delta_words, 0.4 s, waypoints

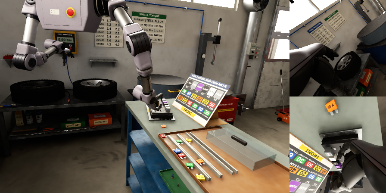R 131 375 1148, 71 -9 70, -9 97 22, 22, tips 16 21 108, 23 72 110, 5 43 74, -11 40 66, -27 37 59. L -618 198 1541, 0 88 48, -25 46 -85, 96, tips 15 12 123, 26 -105 124, 5 -106 125, -16 -106 122, -40 -102 103. Base. Camera 508, 2 29 96, 100 -5 0

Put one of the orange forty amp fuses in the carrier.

R right 1 down 11 near 25 tipnear 17 ccw 13 tipright 13 open 1t500500500i500500500m500500500r500500500l500500500 L right 0 B500500500
